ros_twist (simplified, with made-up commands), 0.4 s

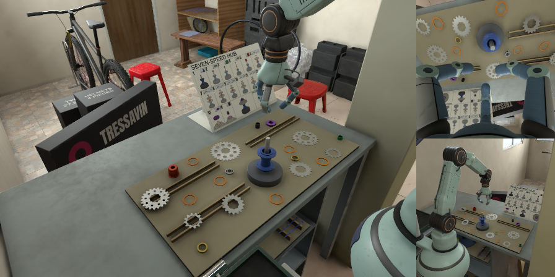R 449 -21 1077, 0 0 -100, 63 77 0, 42, tips 0 -32 135, 24 13 133, -24 14 133. Base. Camera -4 570 1490, 65 -50 -58, -63 -77 -4

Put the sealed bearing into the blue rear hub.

twist: {linear: {x: 0.038, y: 0.058, z: -0.040}, angular: {x: 0.02, y: 0.00, z: -0.52}}
gripper: {position: 0.020}
thumb: {thumb_x: 0.000, thumb_y: 0.009, thumb_z: -0.002}
index: {index_x: -0.029, index_y: -0.017, index_z: -0.018}
middle: {middle_x: 0.029, middle_y: -0.017, middle_z: -0.018}
cmd_vel: {linear: {x: 0.000, y: 0.000}, angular: {z: 0.000}}
